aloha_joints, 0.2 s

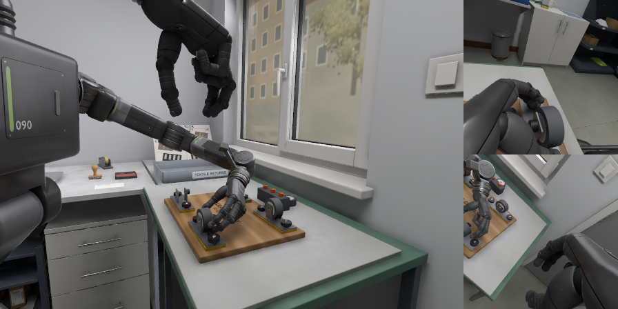R joints -23 133 42 121 112 -43 24, 416 -158 347, 0 0 -100, 82 58 0, 37, tips 15 21 124, 24 72 125, 6 73 125, -10 40 66, -22 39 59. L joints 61 38 -75 73 131 -72 -29, 413 93 75, -71 -35 -61, -45 89 0, 72, tips 15 -3 125, 23 -90 125, 6 -90 126, -10 -40 66, -22 -39 59. Torso joints 276. Base. Camera 467 -503 335, 1 99 -15, 100 0 2
[1.072, 0.662, -1.318, 1.270, 2.287, -1.250, -0.511, 0.75, 0.015, -0.003, 0.125, 0.023, -0.090, 0.125, 0.006, -0.090, 0.126, -0.010, -0.040, 0.066, -0.022, -0.039, 0.059, -0.408, 2.313, 0.741, 2.110, 1.946, -0.749, 0.423, 0.38, 0.015, 0.021, 0.124, 0.024, 0.072, 0.125, 0.006, 0.073, 0.125, -0.010, 0.040, 0.066, -0.022, 0.039, 0.059, 0.276, 0.000, 0.000, 0.000]

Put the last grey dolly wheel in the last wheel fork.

[1.125, 0.674, -1.329, 1.268, 2.302, -1.269, -0.499, 0.75, 0.015, -0.004, 0.125, 0.023, -0.090, 0.125, 0.006, -0.090, 0.126, -0.010, -0.040, 0.066, -0.022, -0.039, 0.060, -0.406, 2.312, 0.743, 2.109, 1.949, -0.752, 0.422, 0.38, 0.014, 0.021, 0.124, 0.024, 0.072, 0.126, 0.006, 0.072, 0.125, -0.010, 0.040, 0.066, -0.021, 0.039, 0.059, 0.275, 0.000, 0.000, 0.000]
